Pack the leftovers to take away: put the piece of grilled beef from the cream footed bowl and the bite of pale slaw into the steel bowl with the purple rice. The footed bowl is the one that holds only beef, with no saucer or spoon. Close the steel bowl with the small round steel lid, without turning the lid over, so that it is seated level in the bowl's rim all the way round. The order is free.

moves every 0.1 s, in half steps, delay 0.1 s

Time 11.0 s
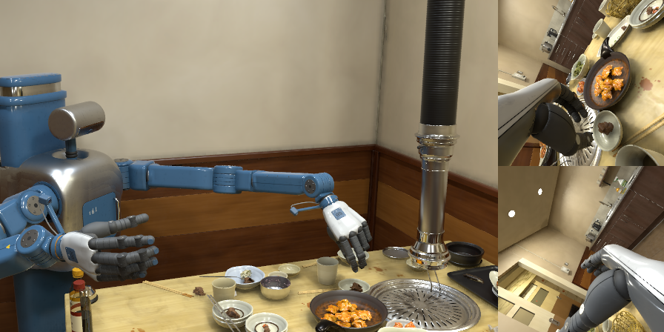C514 R441611537595482525526501403136t521484675i530648677m506649678r482650673l460647646e275663574 L584682655540592500478510597033t522461677i533407678m509407678r486443594l470445585e479642763

L502548500499518496500
L504554497499522496500
L502552502499520496500
L498536502500514498500
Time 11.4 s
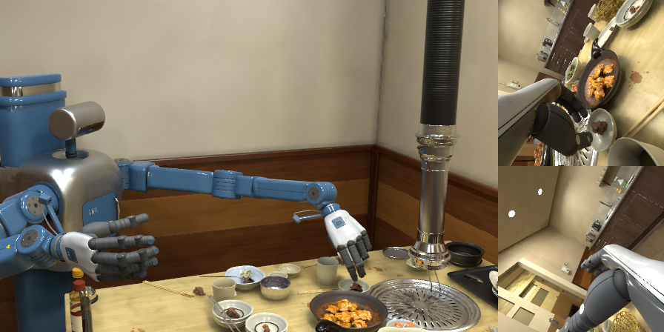C514 R441611537595482525526501403136t521484675i530648677m506649678r482650673l460647646e275663574 L585690654542591495490510599033t522461677i533407678m509407678r486443594l470445585e478648760

L497526505500506498500
L495518505
L495518509
L495516507500500500500
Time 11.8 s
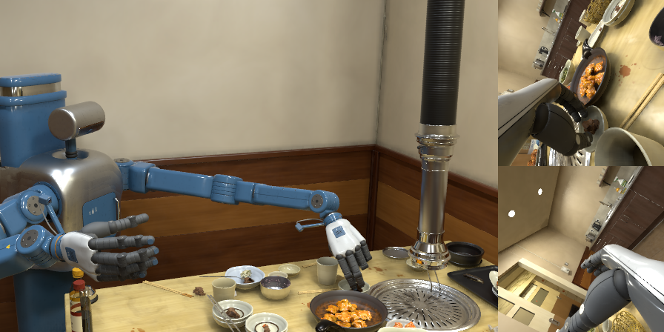C514 R441611537595482525526501403136t521484675i530648677m506649678r482650673l460647646e275663574 L585697654543590492497511599033t522461677i533407678m509407678r486443594l470445585e478652760

L495512505
L495510505
L495506507m499500500
hold
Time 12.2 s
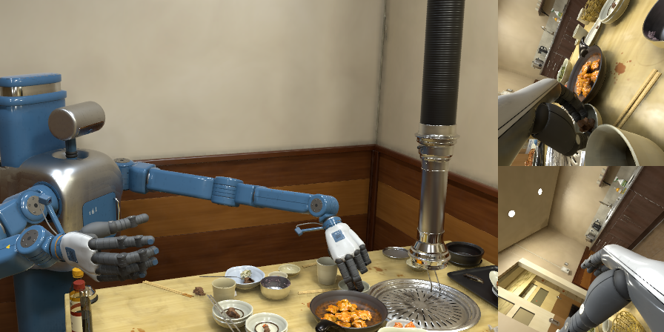C514 R441611537595482525526501403136t521484675i530648677m506649678r482650673l460647646e275663574 L585701655543590492497511599033t522461677i533407678m509406678r486443594l470445585e478654761

hold
Li501500500
L496500503t500499500
Lt500496500i500503500m500504500
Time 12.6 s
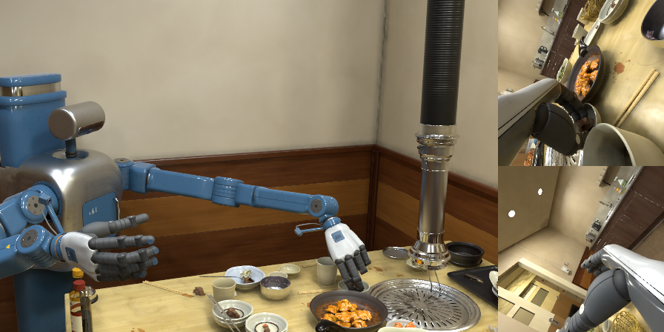C514 R441611537595482525526501403136t521484675i530648677m506649678r482650673l460647646e275663574 L585701655543590492497511599032t522460677i533407678m509406678r486443594l470445585e478654761

Lt500494500i500505500m500505500
hold
Lt500498499i501500500m500501499
Lt500493498i500502499m500503498r500500498l500500498
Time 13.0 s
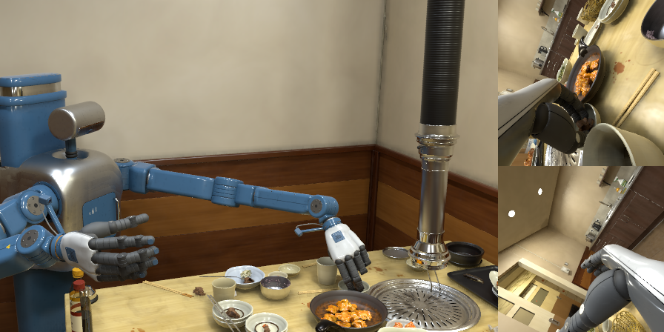C514 R441611537595482525526501403136t521484675i530648677m506649678r482650673l460647646e276664574 L585701655543590492497511599027t521458677i534410678m508409679r486443594l470445585e478654761

Lt501487496i499504498m500506497r500500496l501500496
Lt501484495i499506498m500508497r500500496
Lt501485496r500500496l501499496
Lt501488497i499505499m500507498r500500496l501499496
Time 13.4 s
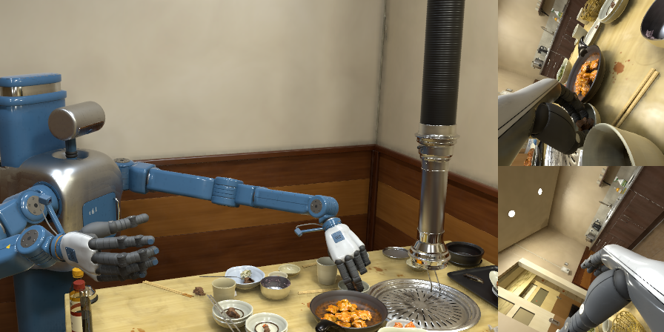C514 R441611537595482525526501403136t521484675i530648677m506649678r482650673l460647646e276663574 L585701655543590492497511599025t522456676i534410677m509409678r486443590l470445582e478654761

Lt500491498i499504499m500505498r500500496
Lr500499496l500499497
Lr500499496l500499497
Lr500499496l500499497
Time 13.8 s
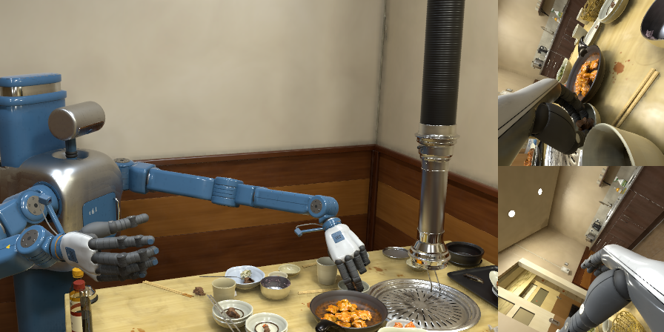C514 R441611537595482525526501403136t521484675i530648677m506649678r482650673l460647646e275663574 L585701655543590492497511599025t522456676i533411678m509409678r486443586l470443578e478654761

L497494505r500499496l500499497
L497488505
L495478505r499498498l500499498
L493468505
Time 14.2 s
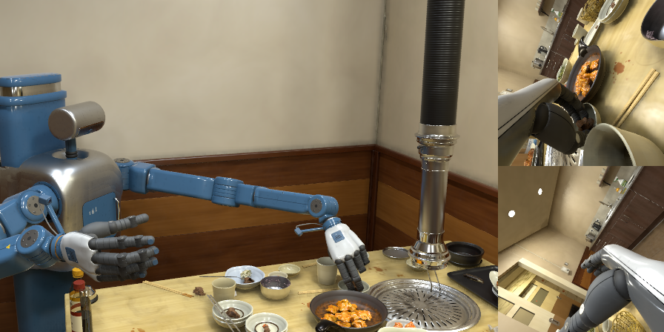C514 R441611537595482525526501403136t521484675i530648677m506649678r482650673l460647646e275663574 L585701655543590492497510599025t522456676i533411678m509409677r486442581l469442574e478654761

Re506508499 L493458505e498472490
L493448505m500505499r500498499l500499499
L493448505t501489497
L491460506t500490498
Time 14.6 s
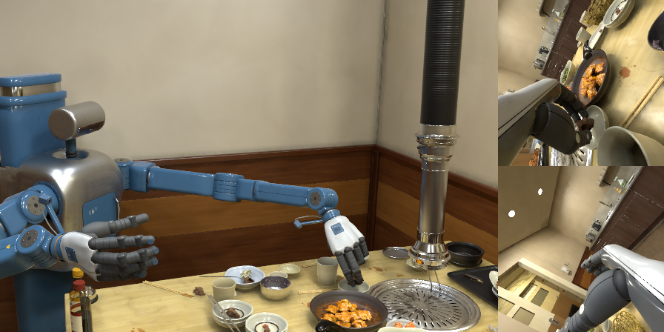C514 R441611537595482525526501403136t521484675i530648677m506649678r482650673l460647646e275664574 L584693655543590492497510599025t522456676i533411678m509409678r486440580l469441573e479649763

L495478505
hold
hold
hold
